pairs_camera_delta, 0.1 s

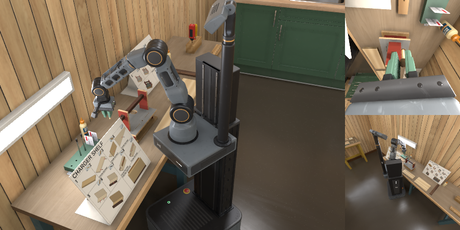R -334 -8 1752, 7 67 74, -99 -6 15, 15. Base. Camera 1305, -5 -79 -61

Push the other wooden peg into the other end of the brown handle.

position x=+32 y=-28 z=+16 rotation rx=+1.4 ry=+6.8 rz=+5.0 grip=-14 | base forward=+0 left=+0 turn_left=+0.0
